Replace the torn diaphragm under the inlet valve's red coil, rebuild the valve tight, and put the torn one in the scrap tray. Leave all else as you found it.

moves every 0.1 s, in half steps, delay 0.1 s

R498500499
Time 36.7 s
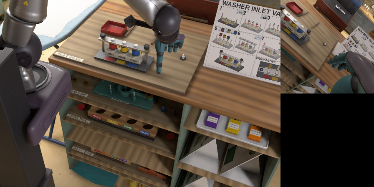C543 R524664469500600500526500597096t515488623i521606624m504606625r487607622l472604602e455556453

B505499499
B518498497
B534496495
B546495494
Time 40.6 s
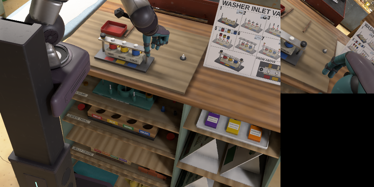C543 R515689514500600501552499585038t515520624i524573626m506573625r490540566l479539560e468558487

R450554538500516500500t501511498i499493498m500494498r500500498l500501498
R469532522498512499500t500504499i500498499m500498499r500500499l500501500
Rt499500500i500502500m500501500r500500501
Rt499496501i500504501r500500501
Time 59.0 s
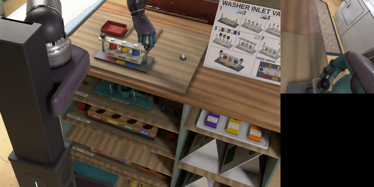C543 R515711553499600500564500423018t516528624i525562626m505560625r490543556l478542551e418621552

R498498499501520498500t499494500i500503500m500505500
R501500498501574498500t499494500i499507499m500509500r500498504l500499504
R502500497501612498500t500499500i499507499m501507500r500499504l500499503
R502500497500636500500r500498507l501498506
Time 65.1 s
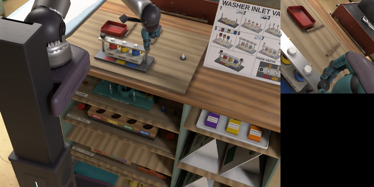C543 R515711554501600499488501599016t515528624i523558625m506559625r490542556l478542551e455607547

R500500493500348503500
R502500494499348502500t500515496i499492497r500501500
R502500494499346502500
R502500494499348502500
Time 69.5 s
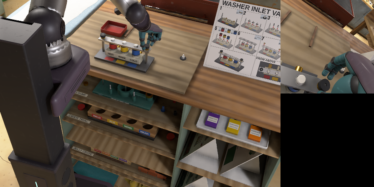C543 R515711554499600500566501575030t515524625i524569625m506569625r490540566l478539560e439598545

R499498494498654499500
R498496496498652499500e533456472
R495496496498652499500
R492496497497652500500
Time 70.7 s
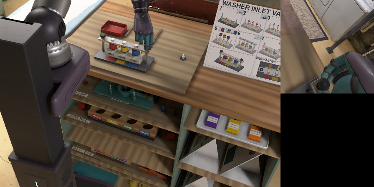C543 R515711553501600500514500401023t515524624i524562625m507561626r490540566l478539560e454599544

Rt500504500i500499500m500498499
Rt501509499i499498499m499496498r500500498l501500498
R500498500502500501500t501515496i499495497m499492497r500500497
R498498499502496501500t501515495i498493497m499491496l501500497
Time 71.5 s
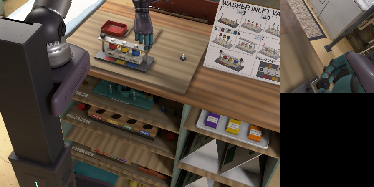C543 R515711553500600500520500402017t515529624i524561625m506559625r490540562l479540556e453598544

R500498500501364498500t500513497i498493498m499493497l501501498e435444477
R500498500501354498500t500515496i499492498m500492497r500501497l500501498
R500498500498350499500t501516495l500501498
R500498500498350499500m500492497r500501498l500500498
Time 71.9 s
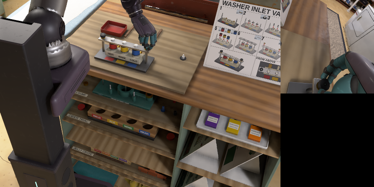C543 R515711553500600500582500443017t515528624i524560625m506559625r490540558l479541553e441589540

R497498500498350499500l500501498
R494498501500352500500
R494498501502352501500t501518495r500501499
R494498498500352503500e498576543
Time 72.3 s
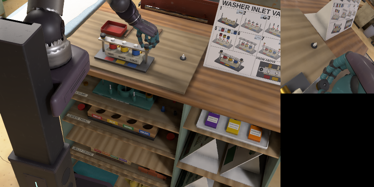C543 R515711554501600499598499520016t515527624i524559625m506558625r490541557l478542551e433592542

R494498498502350501500
R495498496502350501500r499502499
R495498496502350501500e604554517
R495498496502350501500
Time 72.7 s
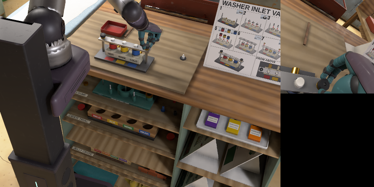C543 R515711554500600499561501579016t515528624i524560625m506559625r490542556l478542551e438600546

R496498495502350501500
R496498495503350502500e596556501
R499498494500350503500
R499498494500352503500
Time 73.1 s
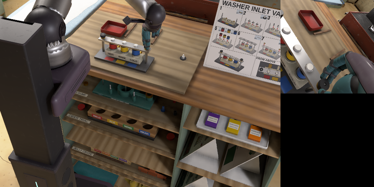C543 R515711554501600500473501596016t515528624i524560625m506559625r490543556l478542551e457610548

R499498494499352502500
R499498494499352502500
R499498494499352502500
R499498494499352502500e511538505
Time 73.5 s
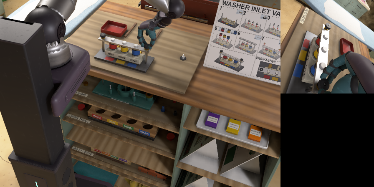C543 R514710554501600500412501547016t515528624i524560625m506559625r490543556l478542551e464618548

R501498496499350502500
R501498496499350502500
R501498496497350500500
R501498496498352499500
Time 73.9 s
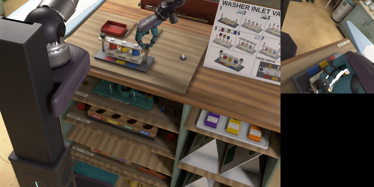C543 R514710554500600501403501478016t515528624i524560625m506559625r490543556l478542551e462622549

R502498497498352499500t500510497i499495498m500494497
R501498498498350499500e383518524
R501498498497350500500t501512497i499494498m499493497
R500498500497350500500t501514496i499493498m499492496
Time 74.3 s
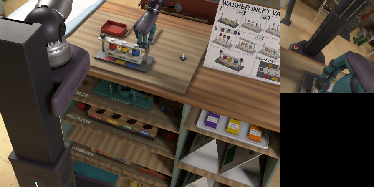C543 R515711553501600501458501409017t514528624i524560625m507559625r490543556l478542551e443625554

R500498500497350500500t502516496m499491496
R500498500498354499500i498492498
R500496500498372499500e386474483
R498494499498396499500
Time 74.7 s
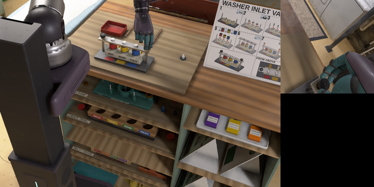C543 R515710553499600501536501407016t515528624i524560625m506559625r490543556l478542551e424622553

R498492499500426497500
R498492499501450498500
R498496499501472498500
hold
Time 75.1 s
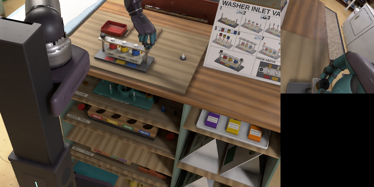C543 R515709553500600500571500429016t516529624i524561626m506559625r490543556l478542551e416618551

hold
Rt500515496i499491497
hold
hold
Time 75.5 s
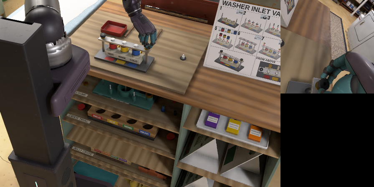C543 R515709553500600500573499432016t516529624i524561626m506559625r490543556l478542551e416618550

R498480499e491502498
R500464500502504501500e487504498
R500460500502520501500e494512501
R502468501502538501500
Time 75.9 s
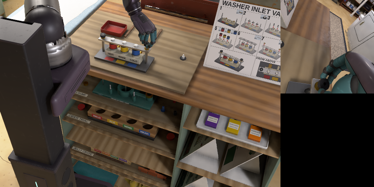C543 R515706554500600500573500431016t515528624i524560626m506559625r490543556l478542551e414618550

R505480504500554500500t499510497i498494498m500494498
R508488506500562500500t499511497
R511494513500570500500
R513500517500576500500t500514497i499493498m500493497
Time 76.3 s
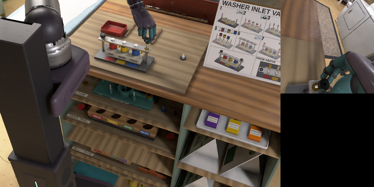C543 R515703555500600500551500414017t514528624i523560625m506559625r490543556l478542551e420622552

R515504521500582500500t501515496i499492497m500492496
R518508523502588501500t501516495
R518512526502596501500
R520516527500600503500e640522496
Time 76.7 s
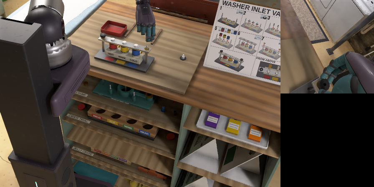C543 R517704559501600500508500400016t514528624i524560625m506559625r490543556l478542551e435627554

R518516526500596503500e633518488
R518516523500590503500e625516482
R515518521502590501500
R513522519502592501500
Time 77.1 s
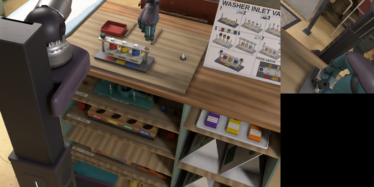C543 R520707563501600499458500409016t514528624i524560625m506559625r490543556l478542551e455630553

R511526518502592501500
R510530517502594501500
R511536518503608500500
R513542519503626500500
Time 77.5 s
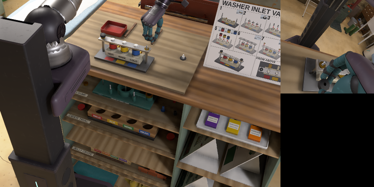C543 R522710566500600499423500436016t514528624i524560625m506559625r490543556l478542551e466632550

R513548522503640500500
R513552522504648501500
R514552525504652501500
R514552525504654501500
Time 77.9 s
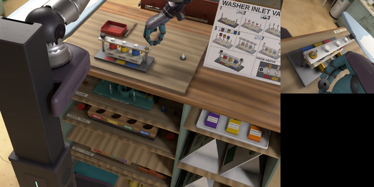C543 R524718569501600499400501500016t514528624i524560625m506559625r490543556l478542551e475632546

R513552522503654500500
R513552519502650501500
R509546514500632500500
R507540508501610498500
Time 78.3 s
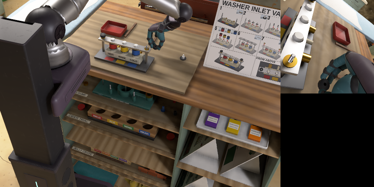C543 R526727574500600500439500580016t514528624i524560625m506559625r490543556l478542551e473626546

R503536502501580498500
R501532498501554498500
R500524497
Rt501511498i499495499m500494498
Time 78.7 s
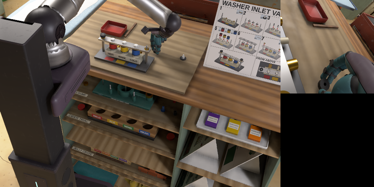C543 R527733575499600500478500598016t514528624i524560625m506559625r490543556l478542551e469625547

hold
Ri499495498
Rt501511497m500494497
hold
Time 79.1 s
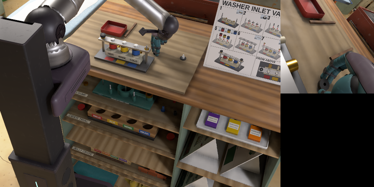C543 R527734575500600500482500598017t515527624i524560625m506559626r490543556l478542551e469625547

Rt501509498i499496499m500495498
Rt500503500i500499500m500499500
Rt500499500i500501500m500501500
Rt499497500i500503500m500503500
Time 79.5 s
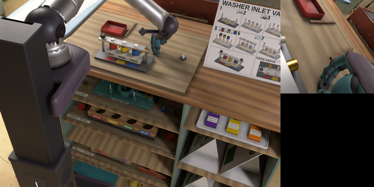C543 R527734575500600500482500598018t515527625i524561625m507559626r490543556l478542551e469625548

Rt500495500i500505500m500505500
Ri500507500m500510500r500498504l501498502
Rt500501500i500505500m500507500r500499503l501497503
Rr500498507l500499504
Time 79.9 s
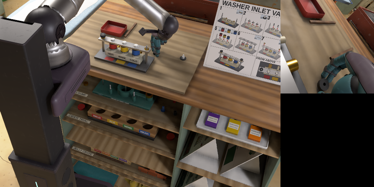C543 R527734575500600500482500598030t515522625i524567625m507567626r490542558l478541552e469625548

R500496497t500500499i500504500m500503500r500500504l500499503
R500478497t500498500r500499503
R497460498500506500500r500500502l500500502
R486444499500536500500r500500502l501500502e450446508
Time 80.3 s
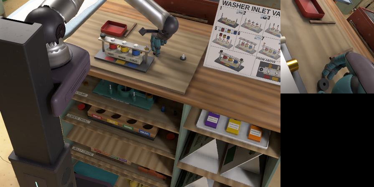C543 R527733575500600500482500598033t515523624i524571625m507571626r490541562l478539556e468623547

R470438500500572500500r500500502e415424512
R446436500500610500500r500500502l501500502e370406511
R425438497500634500500e340392502
R409440493500646500500r500499501l500500502e325390485
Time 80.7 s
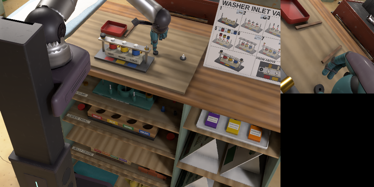C543 R522723576500600500521500598035t515522625i524571625m507571626r490541565l479539558e452610549

R403442491500652500500r500499501e340388464
R404442489500650500500e377388447
R407446489500644500500e421398442
R417456488499624502500e454424451
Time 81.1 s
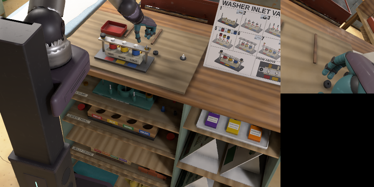C543 R510715576500600501579499561035t515522625i524571625m507571626r490540566l479539560e434597545

R427464491497604500500
R429472495497602500500
R422478498499608502500
R421482496499606502500
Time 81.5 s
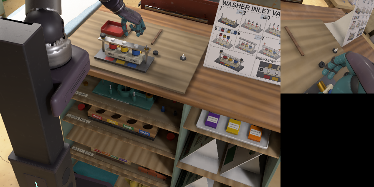C543 R497709574501600501600499495035t515522625i524571625m507571626r490540566l479539560e426587538

R424486496499600502500
R426486496498598503500
R424488496499604502500e504526518
R412488498500618503500
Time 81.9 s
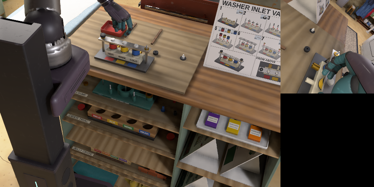C543 R486706574501600501586499449035t515522625i524571625m507571626r490540566l479539560e423589539

R405490497500628503500
R412490498500618503500
R427494498498598503500
R454496498498564503500
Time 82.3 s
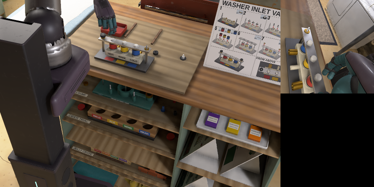C543 R472705573501600501538501407035t515522625i524571625m507571626r490540566l479539560e425593542

R476498499
hold
hold
hold
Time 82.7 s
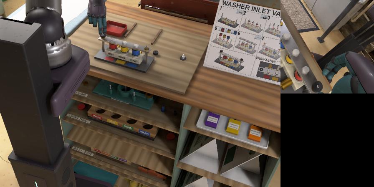C543 R466704573500600500511500401035t515522625i524571625m507571626r490540566l479539560e426595543

hold
hold
hold
R504500498
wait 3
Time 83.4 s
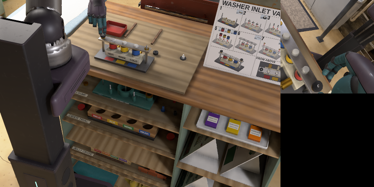C543 R466705573500600500511500401035t515522625i524571625m507571626r490540566l479539560e427595544

hold
R502510497
R502522497
R502532497500502500500
R502532497t500506500i500495500m500494500
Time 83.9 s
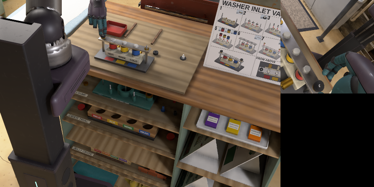C543 R467707573500600500510500401035t515522625i524571625m507571626r490540566l479539560e427597545

R502528497
R501522498t500506500m500494500
R501514498t500505500i500495500m500494500
Rt500502500i500495500m500494500
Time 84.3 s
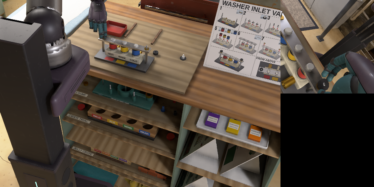C543 R467711573500600500510500400022t515528625i524566625m507564626r490540566l479539560e427600546

Rt500499500i500495500m500494500
Ri500495500m499499499
Ri500495500
Rt501507498i500498499m499495498
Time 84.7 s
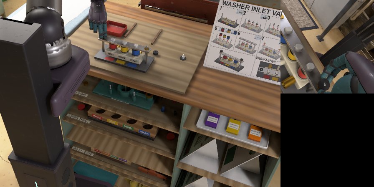C543 R467712573500600500510500400020t515526625i524561626m506562626r490540566l479539560e427600546

R501500498502496501500t501517496i499494498m500490497r500500497l500500498
R501498498502478501500t502524492i498490496m500487495l501500497
R501498498500452500500t502521493r500500497
R502498497501416498500r500500497l501501497
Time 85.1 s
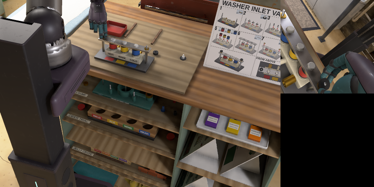C543 R467712573500600500515500401016t515530624i524560625m506561626r490540564l479539558e427600546

R502498497501384498500r500500497
R502498497500362500500r500500497l500500498e431452459
R503498500498352499500r500500497l500500498
R503498500498348499500t501523492i498490496m499487494l500500498
